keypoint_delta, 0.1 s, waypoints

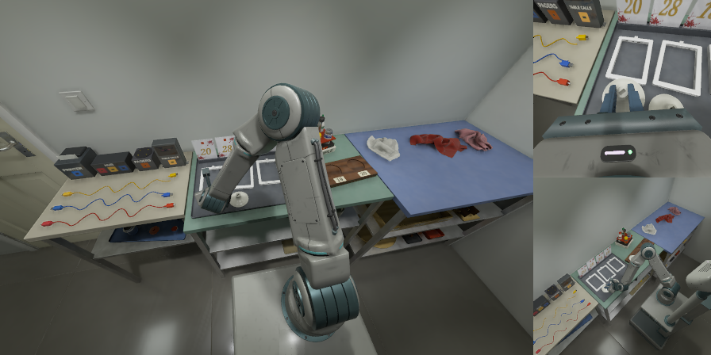R -239 609 476, -34 65 68, 89 0 45, 19. Base. Camera 714, 0 74 67, 100 0 0

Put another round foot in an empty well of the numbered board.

R568485523536504517503504495 B500500500
